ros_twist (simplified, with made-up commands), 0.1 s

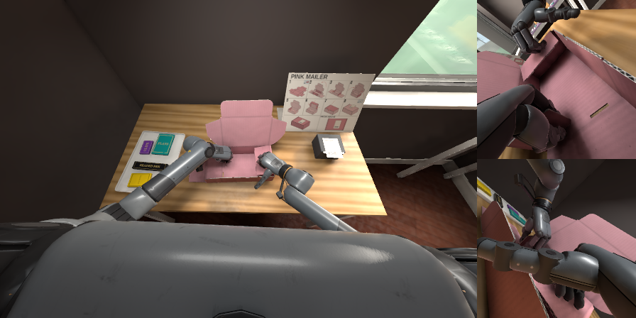R 461 -86 869, 43 28 -86, 55 67 50, 15, tips 118 1 60, 23 29 89, 6 35 93, -12 32 90. L 495 90 820, 20 1 -98, -17 98 -2, 0, tips 18 -40 123, 24 -53 124, 6 -52 123, -13 -50 120. Base. Head 3 61. Camera 110 3 1541, 48 2 -88, 4 -100 0

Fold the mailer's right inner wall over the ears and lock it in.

right_twist: {linear: {x: -0.005, y: 0.013, z: 0.003}, angular: {x: -0.02, y: 0.07, z: 0.17}}
right_gripper: {position: 0.013}
right_thumb: {thumb_x: 0.010, thumb_y: 0.013, thumb_z: -0.024}
right_index: {index_x: 0.001, index_y: 0.023, index_z: 0.031}
right_middle: {middle_x: 0.000, middle_y: 0.000, middle_z: 0.000}
right_ring: {ring_x: 0.000, ring_y: 0.000, ring_z: 0.000}
left_twist: {linear: {x: 0.000, y: 0.000, z: 0.000}, angular: {x: 0.00, y: 0.00, z: 0.00}}
left_gripper: {position: 0.000}
left_thumb: {thumb_x: 0.000, thumb_y: 0.000, thumb_z: 0.000}
left_index: {index_x: 0.000, index_y: 0.000, index_z: 0.000}
left_middle: {middle_x: 0.000, middle_y: 0.000, middle_z: 0.000}
left_ring: {ring_x: 0.000, ring_y: 0.000, ring_z: 0.000}
cmd_vel: {linear: {x: 0.000, y: 0.000}, angular: {z: 0.00}}
head: {pan: 0.00, tilt: 0.00}
